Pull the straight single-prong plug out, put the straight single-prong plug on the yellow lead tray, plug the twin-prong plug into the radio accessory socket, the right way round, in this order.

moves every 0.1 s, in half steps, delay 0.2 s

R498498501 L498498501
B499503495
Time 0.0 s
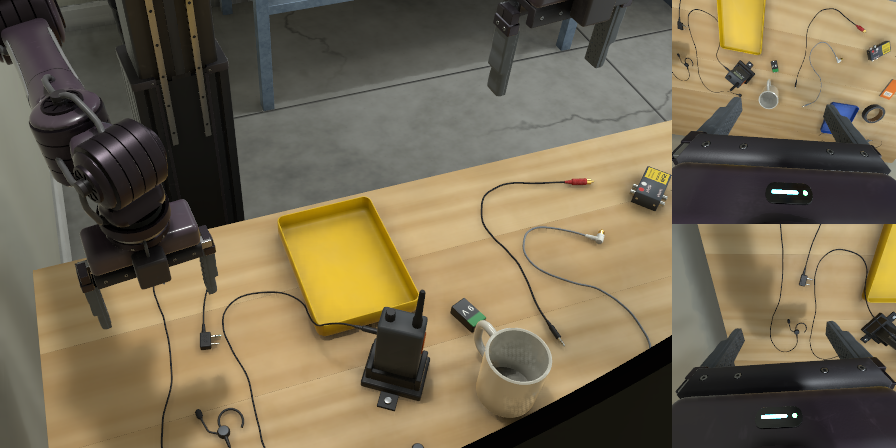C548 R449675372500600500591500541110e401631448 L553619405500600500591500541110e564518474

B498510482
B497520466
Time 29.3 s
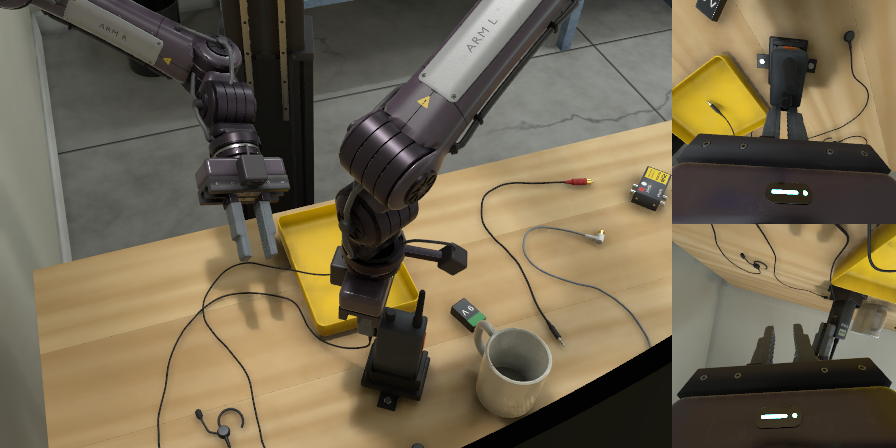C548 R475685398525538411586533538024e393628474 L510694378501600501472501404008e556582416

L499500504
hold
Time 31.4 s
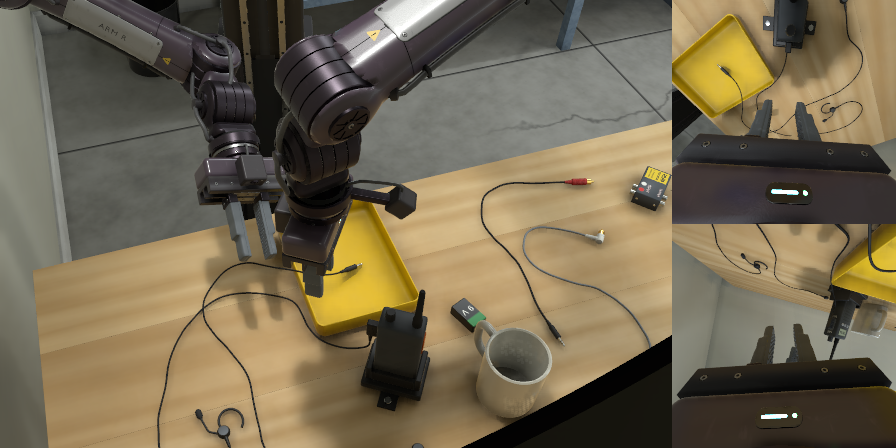C548 R475685398525538411586533538024e392628474 L495676383501600501472501404030e553576413

hold
hold
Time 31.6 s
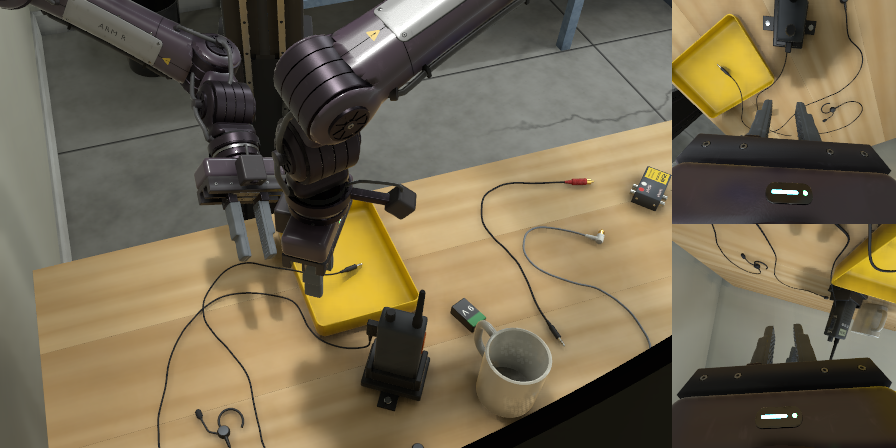C548 R475685398525538411586533538024e392628474 L495677383501600501472501404030e553576413

hold
hold
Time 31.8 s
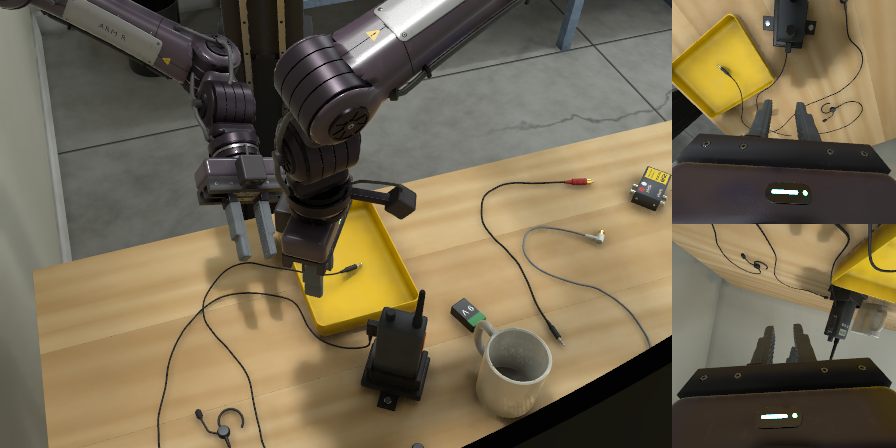C548 R475685398525538411586533538024e392628474 L495677383501600501472501404030e553576413

done
